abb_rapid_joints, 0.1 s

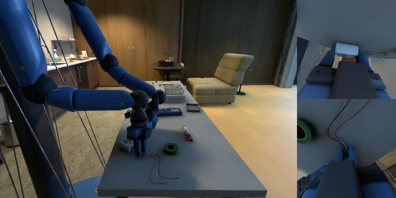R joints -13 0 85 0 -85 52, 423 -135 22, 0 0 -100, -63 -78 0, 19. L joints -18 21 45 41 -88 57, 400 -39 26, -46 -54 -71, 76 -65 0, 65. Torso joints 805. Base. Camera 484 -675 434, -4 94 -33, 100 4 -1
T_ROB_R: MoveAbsJ [-13.1,0.1,85.4,0.2,-85.3,52.1], vmax, fine, tool0;
T_ROB_R: g_MoveTo 19.2;
T_ROB_L: MoveAbsJ [-17.7,21.5,44.9,40.7,-88.2,57.5], vmax, fine, tool0;
T_ROB_L: g_MoveTo 65.2;
Set_torso [805.3];
Set_base [0.0,0.0,0.0];

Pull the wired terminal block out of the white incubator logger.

T_ROB_R: MoveAbsJ [-10.9,2.4,87.9,-0.1,-90.1,50.6], vmax, fine, tool0;
T_ROB_R: g_MoveTo 0.0;
T_ROB_L: g_MoveTo 55.5;
Set_base [0.1,0.1,0.0];
